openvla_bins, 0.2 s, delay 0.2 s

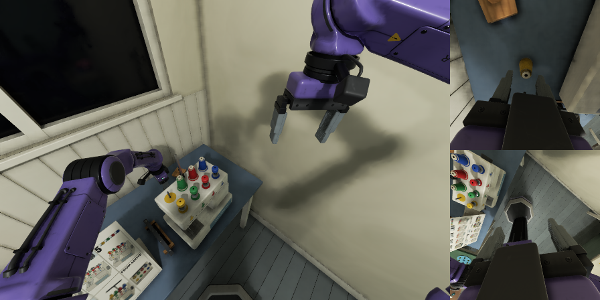R 159 -32 326, 0 73 68, 100 -2 2, 94. L -335 192 829, 0 73 68, 72 47 -51, 50. Base. Camera 1520, 0 -73 -68

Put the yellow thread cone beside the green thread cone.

128 128 128 128 128 128 255 129 133 132 128 128 128 136 128 128 128
